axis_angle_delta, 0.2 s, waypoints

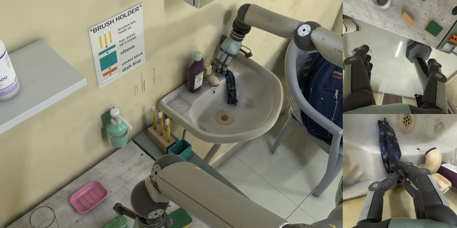R 701 -445 126, 16 36 -92, 7 93 37, 0, tips 0 -5 144, 23 2 146, 0 12 150, -23 -2 146. L 461 446 338, 0 0 -100, 0 -100 0, 126, tips 0 76 145, 23 -74 147, 0 -74 147, -23 -74 147. Base. Camera 233 755 1259, 34 -57 -75, -85 -53 1

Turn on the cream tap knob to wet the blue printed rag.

right position: -0.2 -0.4 -0.5; rotation: 0.58 0.09 -0.81 7.1; thumb: 0.0 0.3 -0.1; index: 0.0 0.0 0.0; middle: 0.0 -1.1 -0.4; ring: 0.0 0.0 0.0
left position: -0.1 0.0 0.0; rotation: 0.51 -0.86 0.02 0.1
base: 0.0 0.0 0.0
